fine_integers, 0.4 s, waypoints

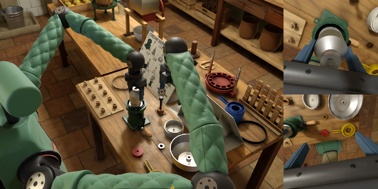R 634 -184 393, 0 0 -100, 0 -100 0, 110. L 634 88 195, 0 0 -100, 20 -98 0, 68. Base. Camera 68 -828 1112, 42 64 -65, 84 -55 0
63403,-18375,39295,31405,3,-33,11000,63406,8841,19466,-31248,-3173,-21,6825,0,0,0

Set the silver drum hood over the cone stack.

63377,-18382,39309,31400,1,-16,11000,63318,8875,17036,-31244,-3166,-34,5821,-5,4,3
